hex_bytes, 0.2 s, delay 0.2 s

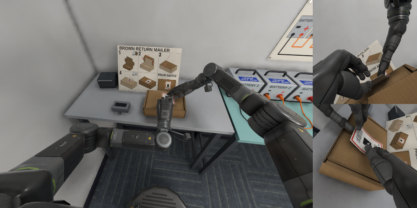R 175 502 508, 5 100 0, -96 5 26, 31, tips 55 104 74, 27 144 97, 8 156 99, -18 145 97, -40 124 84. L 64 461 439, 10 47 88, -5 88 -47, 8, tips 15 -36 123, 21 -59 125, 4 -60 125, -12 -57 121, -28 -59 109. Base. Camera 562, 0 73 69, 100 0 0

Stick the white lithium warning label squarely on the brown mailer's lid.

800800800800800800D578008008008008008007E97F38018008008008008008007FE81B7D1800800800E04800800800800800800800800800800800800800800800800800800
